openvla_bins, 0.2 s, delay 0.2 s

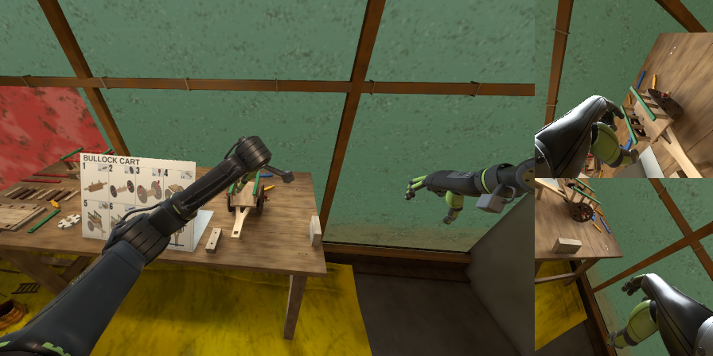R 426 76 510, 14 70 70, -46 -58 68, 80, tips 15 -1 124, 23 94 126, 6 94 125, -10 40 66, -22 39 59. L -81 11 630, -43 63 65, -20 63 -75, 41, tips 15 -9 124, 15 -85 126, 6 -43 74, -10 -40 66, -22 -39 59. Base. Camera 580, 0 -81 -58

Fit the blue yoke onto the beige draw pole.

128 123 132 134 111 105 214 128 128 128 128 128 128 128 128 128 128 128 128 128 128 128 112 143 101 129 153 120 109 128 128 128 128 128 128 128 128 128 128 128 128 128 128 128 128 128 128
